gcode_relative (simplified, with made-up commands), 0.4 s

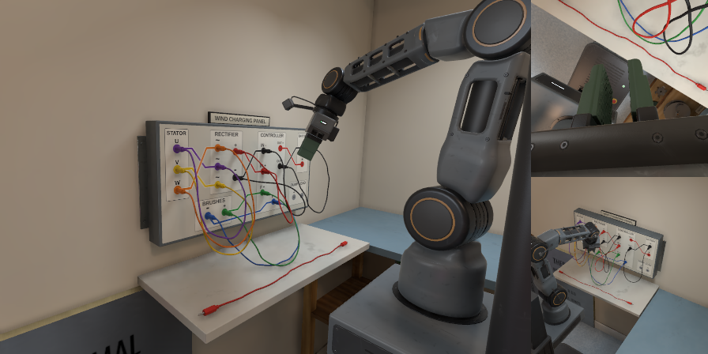R 395 -10 331, 33 26 -91, 64 -77 1, 20. Base. Camera -62 615 378, 69 -71 -15, -72 -70 3

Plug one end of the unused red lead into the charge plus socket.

G91 G1 X-14.8 Y68.0 Z-62.1 A0.0 B0.0 C10.7 S19.6
